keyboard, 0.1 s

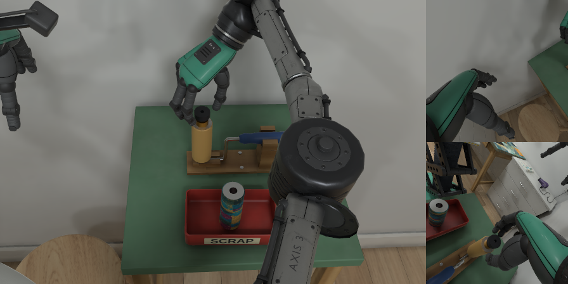R -1 547 551, -1 100 1, -84 0 -55, 43, tips 15 17 125, 24 75 125, 6 76 125, -10 40 66, -21 39 59. L -260 413 445, 0 100 0, 13 0 -99, 96, tips 15 12 123, 21 -106 124, 4 -106 125, -13 -107 122, -28 -104 102. Base. Camera 708, 2 75 66, 100 -3 0

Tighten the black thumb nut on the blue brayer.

-
